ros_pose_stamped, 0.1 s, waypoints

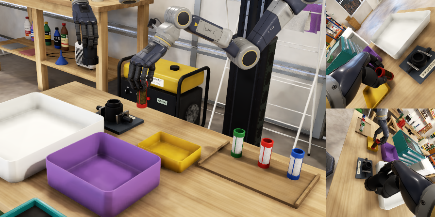R 456 -420 1051, 0 0 -100, 55 83 1, 41, tips 15 20 124, 22 76 126, 4 76 126, -12 68 122, -28 69 109. L 542 -140 983, 0 -1 -100, -91 41 0, 27, tips 15 -26 124, 21 -66 126, 4 -68 126, -12 -60 122, -28 -62 109. Base. Camera 1532 510 1429, -79 -45 -41, -51 86 5
right_pose: {position: {x: 0.4565, y: -0.4202, z: 1.0514}, orientation: {x: 0.289, y: 0.957, z: 0.002, w: 0.001}}
right_gripper: {position: 0.0410}
right_thumb: {thumb_x: 0.0153, thumb_y: 0.0200, thumb_z: 0.1243}
right_index: {index_x: 0.0219, index_y: 0.0758, index_z: 0.1257}
right_middle: {middle_x: 0.0039, middle_y: 0.0762, middle_z: 0.1257}
right_ring: {ring_x: -0.0124, ring_y: 0.0679, ring_z: 0.1219}
right_little: {little_x: -0.0277, little_y: 0.0694, little_z: 0.1095}
left_pose: {position: {x: 0.5418, y: -0.1400, z: 0.9834}, orientation: {x: 0.544, y: -0.839, z: 0.004, w: 0.003}}
left_gripper: {position: 0.0266}
left_thumb: {thumb_x: 0.0150, thumb_y: -0.0256, thumb_z: 0.1244}
left_index: {index_x: 0.0215, index_y: -0.0664, index_z: 0.1259}
left_middle: {middle_x: 0.0041, middle_y: -0.0681, middle_z: 0.1260}
left_ring: {ring_x: -0.0124, ring_y: -0.0603, ring_z: 0.1218}
left_little: {little_x: -0.0281, little_y: -0.0616, little_z: 0.1090}
base: {forward: 0.0000, left: 0.0000, turn_left: 0.000}

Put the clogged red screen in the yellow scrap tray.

right_pose: {position: {x: 0.4561, y: -0.4200, z: 1.0519}, orientation: {x: 0.289, y: 0.957, z: 0.003, w: 0.001}}
right_gripper: {position: 0.0262}
right_thumb: {thumb_x: 0.0179, thumb_y: 0.0557, thumb_z: 0.1123}
right_index: {index_x: 0.0196, index_y: 0.0518, index_z: 0.1196}
right_middle: {middle_x: 0.0045, middle_y: 0.0622, middle_z: 0.1215}
right_ring: {ring_x: -0.0125, ring_y: 0.0679, ring_z: 0.1220}
left_pose: {position: {x: 0.5560, y: -0.0904, z: 0.9816}, orientation: {x: 0.556, y: -0.831, z: 0.001, w: 0.003}}
left_gripper: {position: 0.0118}
left_thumb: {thumb_x: 0.0155, thumb_y: -0.0392, thumb_z: 0.1213}
left_index: {index_x: 0.0210, index_y: -0.0568, index_z: 0.1236}
left_middle: {middle_x: 0.0039, middle_y: -0.0609, middle_z: 0.1236}
left_ring: {ring_x: -0.0125, ring_y: -0.0603, ring_z: 0.1219}
left_little: {little_x: -0.0280, little_y: -0.0616, little_z: 0.1090}
base: {forward: -0.0003, left: 0.0004, turn_left: 0.000}
